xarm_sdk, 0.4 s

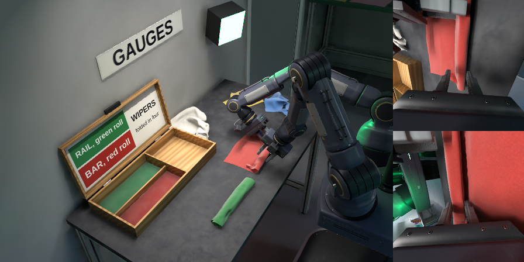R 453 -90 28, -79 0 -62, 62 0 -79, 28. L 424 36 55, 49 1 -87, -87 0 -49, 36. Base. Camera -31 1070 1068, 48 -63 -62, -82 -56 -7
right.set_servo_cartesian([452.7, -90.5, 28.0, -128.0, 0.2, 90.2])
right.set_gripper_position(213)
left.set_servo_cartesian([424.2, 36.0, 55.0, -150.6, 0.6, -89.7])
left.set_gripper_position(276)
base.move(0.0, 0.0, 0.0)

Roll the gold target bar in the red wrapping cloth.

right.set_servo_cartesian([452.9, -90.2, 28.4, -128.0, 0.0, 90.2])
right.set_gripper_position(59)
left.set_servo_cartesian([434.4, 34.6, 33.8, -142.3, 0.5, -89.7])
base.move(0.0, -0.2, 0.0)
